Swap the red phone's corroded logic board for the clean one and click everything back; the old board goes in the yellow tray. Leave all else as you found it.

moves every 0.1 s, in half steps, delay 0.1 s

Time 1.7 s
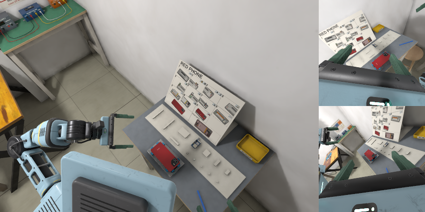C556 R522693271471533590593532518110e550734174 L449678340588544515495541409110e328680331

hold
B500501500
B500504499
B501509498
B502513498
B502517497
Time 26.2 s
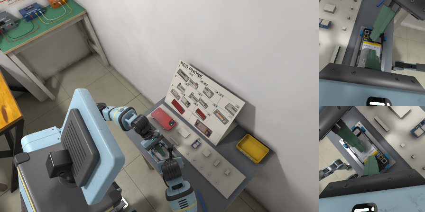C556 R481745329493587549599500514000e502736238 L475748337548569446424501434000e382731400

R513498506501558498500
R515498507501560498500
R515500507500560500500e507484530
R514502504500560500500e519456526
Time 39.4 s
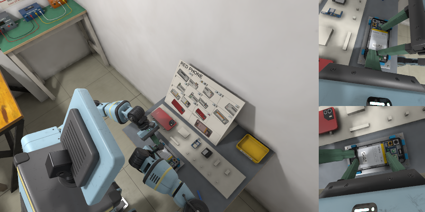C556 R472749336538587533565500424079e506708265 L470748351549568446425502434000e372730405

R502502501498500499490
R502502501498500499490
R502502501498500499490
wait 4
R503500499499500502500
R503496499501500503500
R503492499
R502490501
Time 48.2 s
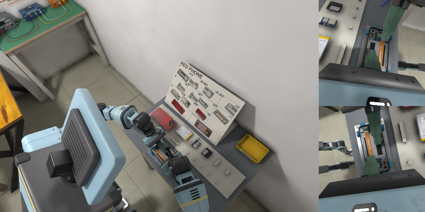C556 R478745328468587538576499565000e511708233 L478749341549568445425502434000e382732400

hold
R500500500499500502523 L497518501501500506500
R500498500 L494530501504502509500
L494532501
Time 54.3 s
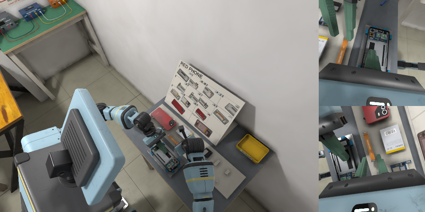C556 R495744349474587542586500552028e511707249 L477749341548569445424501435000e383731400

R492490479503554499500
R492496476503554499500e505484463
R493498474500554500500
R492498476499554502500
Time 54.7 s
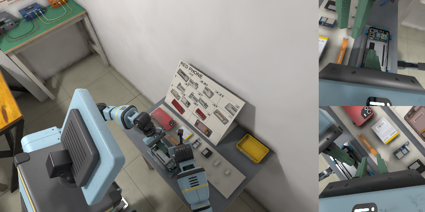C556 R493742344491587549598499519028e511705243 L477749341548569445424501435000e383731400

R490500475500554500500
R491502473500554500500
R491502473502556501500
R491502473502556501500
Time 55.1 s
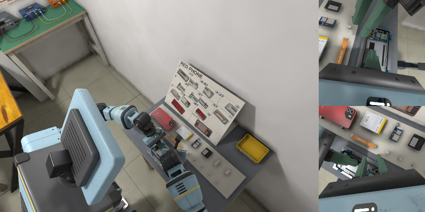C556 R490742338511587548598500478028e512703240 L477749341548569445424501435000e383731400

R489504472500554500500e498494525
R491506473500554500500e498494529
R491508473500552500500e497498531
R490516475500542500500
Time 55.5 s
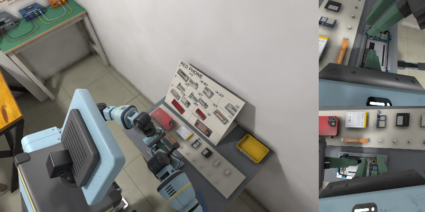C556 R488742332530586540581500441028e512703244 L477749341548569445424501435000e383732400

R491522477500528500500
R496516488499514502500
hold
R502502501
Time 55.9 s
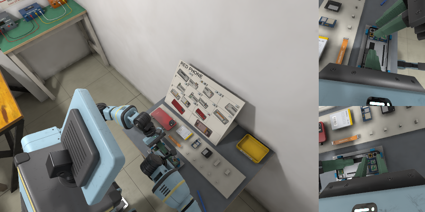C556 R486745327538587533565500424028e511704248 L477749341548569445424501435000e383732400

R502502501500500500500
hold
R502504501500500500493
R502512501
R502520504500498500500
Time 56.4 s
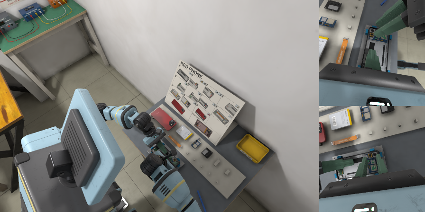C556 R486745327538587532565500424021e511705248 L477749341548569445424501435000e383732400

R503522502
R503518502
R503512502
R503510502
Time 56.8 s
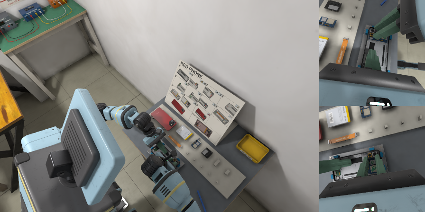C556 R486749327538587533566500425021e511707247 L477749341548569445424501435000e383732400

hold
R502506501
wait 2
R502506501499500502479
hold
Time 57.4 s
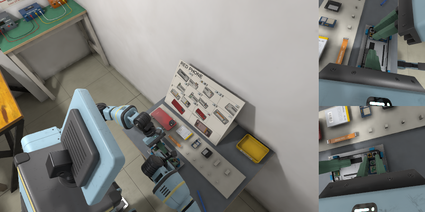C556 R486750327538586533566500425021e511707247 L477749341548569445424501435000e383732400

hold
hold
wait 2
R502492501
R502482501
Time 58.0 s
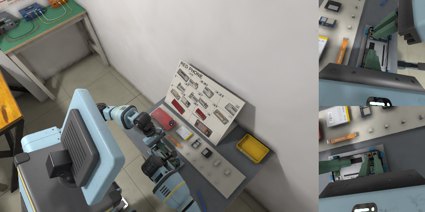C556 R486750327538587533566500424014e511707247 L477749341548569445424501435000e383732400

R502482501
R502492501
hold
R502500501
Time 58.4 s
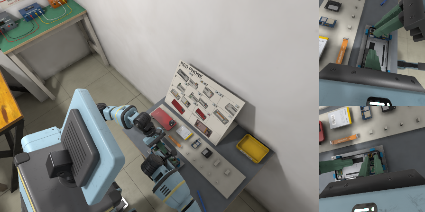C556 R486747327537587533566500425014e511706248 L477749341548569445424501435000e383732400

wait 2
R507484500 L499518502
R517466499 L498500503
R544464495 L499478513
R570472490e505478451 L498454529504500505500
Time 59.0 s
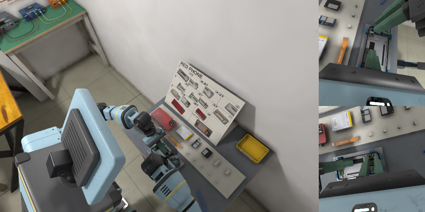C556 R488743327537587533566500425014e511704247 L477749341546570446424500435000e383731400

R590480488502502497500e503482447 L495450561509500508500
R604486490503504495500 L494460588512500510540
R609492493504504493500 L495472606514500511540
R608494497504504493500 L498484608514500511540
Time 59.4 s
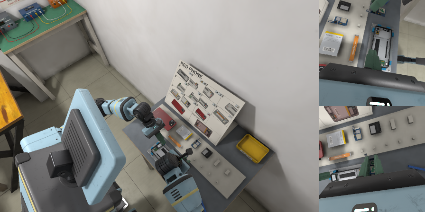C556 R506738325539586533565500424014e512701236 L476740354542576450424500435006e383723404

R609496500504504493500 L500496612514500511540
R607496504505504492500 L504504609514500511540
R606498508505504492500e499498497 L505514600512500510540
R605498514506506494500e501496510 L504522588511500509528
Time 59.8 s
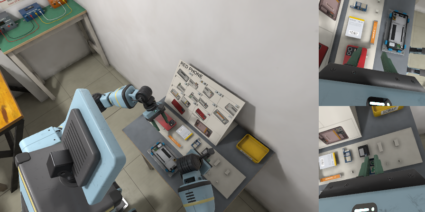C556 R530737325545582535562499422014e512701231 L476738378536583458424500435064e383715406

R602498522506504494500 L502526568
R602498526505504492500 L503526544
R601498531505504492500 L501516522
R601500535505506492500 L500506507
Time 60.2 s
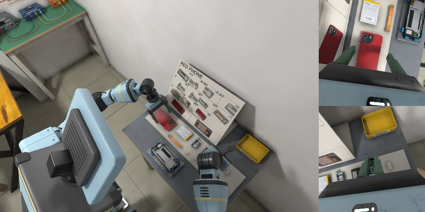C556 R553736330550579536559500420014e512701235 L476743392532587462424500435092e384713406

R599502539505506492500
R595502541504504493500
R583502541503502495500
R568504538
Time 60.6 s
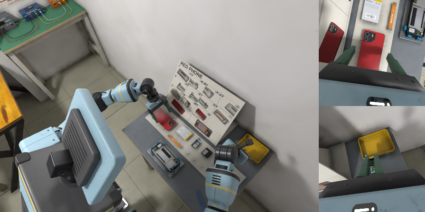C556 R577737339555575537556500417014e510702253 L476744393532587462424500435092e384713406

R556510535
R543520530
R527524522
R511516512
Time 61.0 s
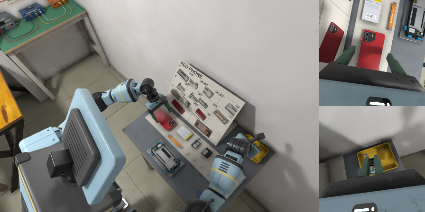C556 R588739344555574537556500417014e507702266 L476744393532587462424500435092e384713406

hold
hold
hold
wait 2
R497500501
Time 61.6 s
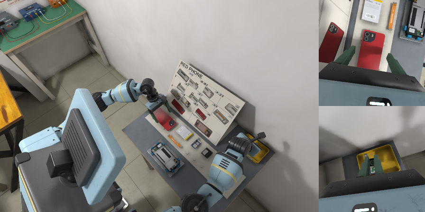C556 R589741346556574538556500417014e505702270 L476744393532587462424500435092e384713406

R496500500
hold
hold
hold
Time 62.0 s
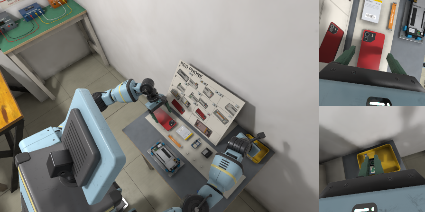C556 R589741346556574538556500417014e505702269 L476744393532587462424500435092e384713406

R503520502
R505538503
R503540502
R503530502
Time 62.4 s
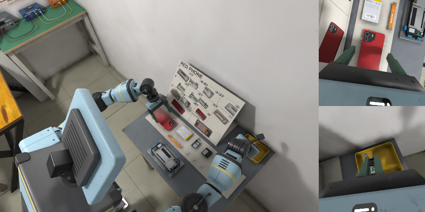C556 R590747346556574537556500417014e504705271 L476744393532587462424500435092e384713406

R502524501499500502500
R499518502
hold
R500502500500500500512
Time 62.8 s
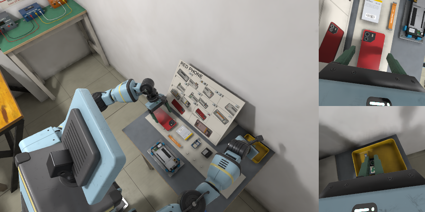C556 R590751347555575537556500417014e503706274 L476744393532587462424500435092e384713406

hold
hold
hold
hold
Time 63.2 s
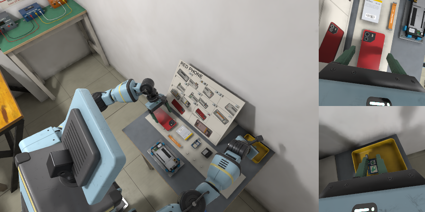C556 R590751346555575537556500417026e503706274 L476744393532587462424500435092e384713406

hold
R497478498
R492456495
R479448484
R465456478499498502500
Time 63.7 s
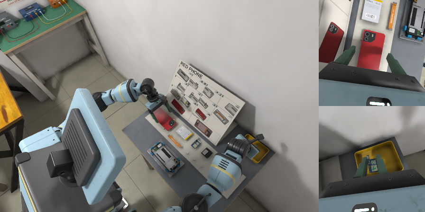C556 R588745346555575537556500417026e505704270 L476744393532587462424500435092e384713406

R452464472
R432478466497496505500e521488414
R415494458495494508524
R405502459494494510500
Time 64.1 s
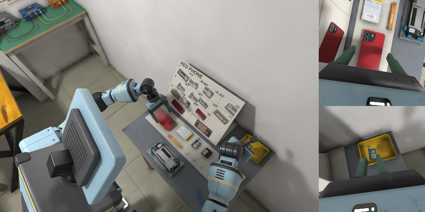C556 R576738339553576537558499418026e510702253 L476744393532587462424500435092e384713406

R401506466494494510500
R398508478495494508500
R397510491494494510500
R396510510494494510500
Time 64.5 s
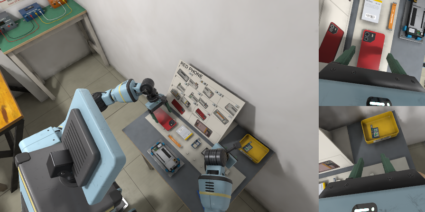C556 R554739332547581536561500421050e512702239 L476744393532587462424500435092e384713406

R399508528494494510500e499496523
R403510545492494509500e498494544
R409510554493494507500e496496554
R418514559497496505500
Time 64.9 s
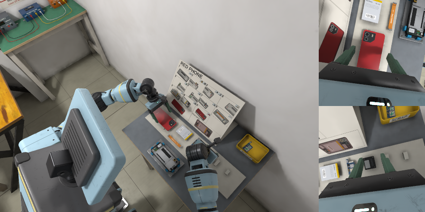C556 R533741339540585534565500424050e512702242 L476744393532587462424500435092e384713406

R431516556
R449522546
R467522534
R485512516
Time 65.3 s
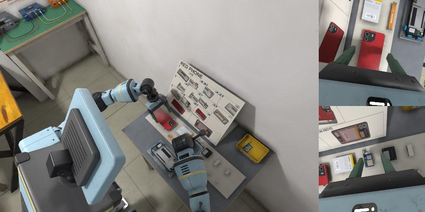C556 R519744349538586533566500425050e510703255 L476744393532587462424500435092e384713406

R495502504
hold
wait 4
R503500499
hold
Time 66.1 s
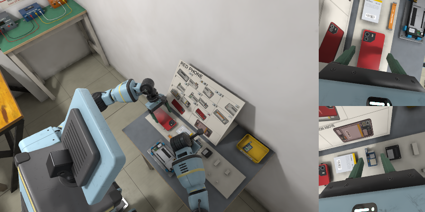C556 R518745351538586533566500425050e509704257 L476744393532587462424500435092e384713406

R500500500
hold
R500500500500498500474
R499508502499498502500
R499518502499498502500
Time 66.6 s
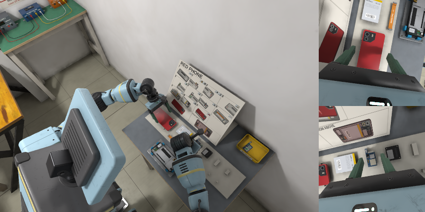C556 R518745350538586534566500425047e509704257 L476744393532587462424500435092e384713406

R499522502
R500520500
R500516500
R500510500
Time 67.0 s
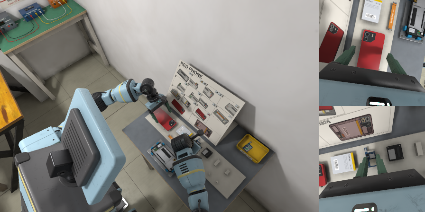C556 R518749351537587533567500426024e509706257 L476744393532587462424500435092e384713406

R500506500
hold
hold
R500504500497500501476
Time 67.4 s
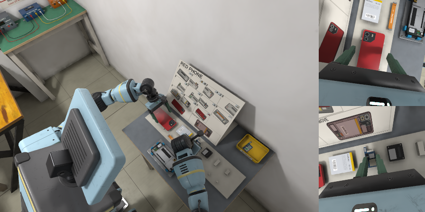C556 R518750351537586534567500426024e509707257 L476744393532587462424500435092e384713406

hold
hold
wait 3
R500490500
R497476498
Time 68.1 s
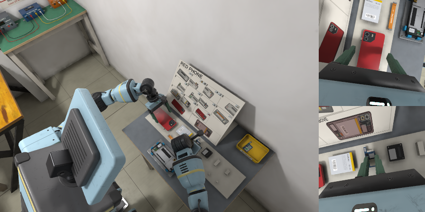C556 R518750351537587533567500426018e509707257 L476744393532587462424500435092e384713406

R486462491
R472460480
R451470462e507482474
R431484449e508486469
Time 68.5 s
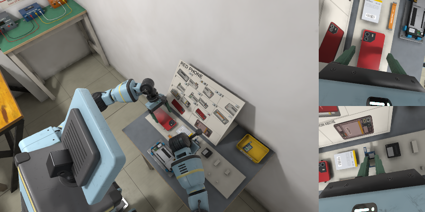C556 R515744349537587533567500426018e510704256 L476744393532587462424500435092e384713406

R420494440502502501500e506496468
R417500440e503502476
R417504440e502504482
R420508442e501506487
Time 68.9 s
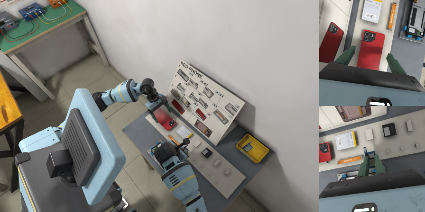C556 R499741336537586534566500425018e511702249 L476744393532587462424500435092e384713406

R434514451e500508493
R450520463e500510500
R469524478
R484522488
